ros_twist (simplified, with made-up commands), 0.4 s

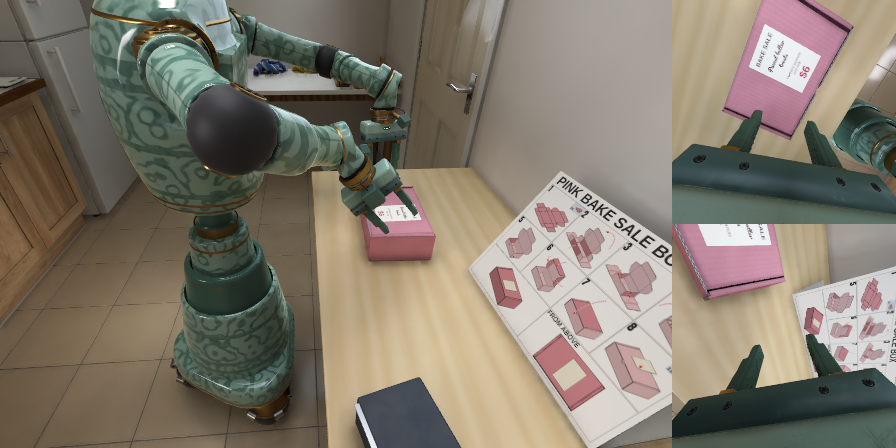R 450 -298 189, 65 -2 -76, 76 -3 65, 60. L 473 -29 177, 3 -14 -99, -98 -18 -1, 60. Base. Camera 257 -899 603, 9 82 -57, 100 -10 1

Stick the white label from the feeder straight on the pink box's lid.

right_twist: {linear: {x: 0.000, y: 0.000, z: 0.000}, angular: {x: 0.00, y: 0.00, z: 0.00}}
right_gripper: {position: 0.060}
left_twist: {linear: {x: -0.026, y: 0.253, z: 0.092}, angular: {x: 0.28, y: 0.10, z: 0.60}}
left_gripper: {position: 0.060}
cmd_vel: {linear: {x: 0.000, y: 0.000}, angular: {z: 0.000}}
